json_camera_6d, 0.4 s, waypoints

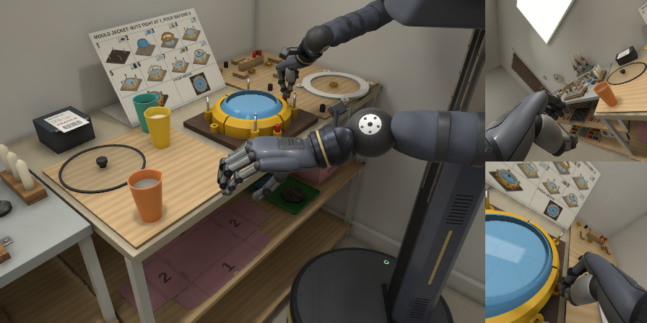R 136 -220 1246, -1 83 56, -55 -48 69, 0, tips 11 37 125, 21 40 122, 6 47 124, -10 41 60, -21 40 55. L 1 43 655, -50 71 50, 87 42 27, 44, tips 15 -18 124, 21 -76 125, 4 -77 125, -12 -77 121, -27 -78 109. Base. Camera 1396, -1 -83 -56
{"right": {"position": [0.136, -0.220, 1.246], "rotation": [-0.836, 0.300, -0.459, -0.548, -0.476, 0.688], "gripper": 0.000, "thumb": [0.011, 0.037, 0.125], "index": [0.021, 0.040, 0.122], "middle": [0.006, 0.047, 0.124], "ring": [-0.010, 0.041, 0.060], "little": [-0.021, 0.040, 0.055]}, "left": {"position": [0.001, 0.043, 0.655], "rotation": [0.021, -0.565, 0.825, 0.866, 0.422, 0.267], "gripper": 0.044, "thumb": [0.015, -0.018, 0.124], "index": [0.021, -0.076, 0.125], "middle": [0.004, -0.077, 0.125], "ring": [-0.012, -0.077, 0.121], "little": [-0.027, -0.078, 0.109]}, "base": [0.000, 0.000, 0.000]}

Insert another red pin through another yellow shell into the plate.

{"right": {"position": [0.138, -0.201, 1.255], "rotation": [-0.836, 0.312, -0.452, -0.549, -0.464, 0.695], "gripper": 0.000, "thumb": [0.015, 0.048, 0.122], "index": [0.023, 0.044, 0.124], "middle": [0.006, 0.046, 0.124], "ring": [-0.010, 0.041, 0.060], "little": [-0.021, 0.040, 0.055]}, "left": {"position": [-0.001, 0.043, 0.656], "rotation": [0.021, -0.563, 0.826, 0.868, 0.421, 0.265], "gripper": 0.044, "thumb": [0.015, -0.018, 0.124], "index": [0.021, -0.076, 0.125], "middle": [0.004, -0.077, 0.125], "ring": [-0.012, -0.077, 0.121], "little": [-0.027, -0.079, 0.109]}, "base": [0.000, 0.000, 0.000]}
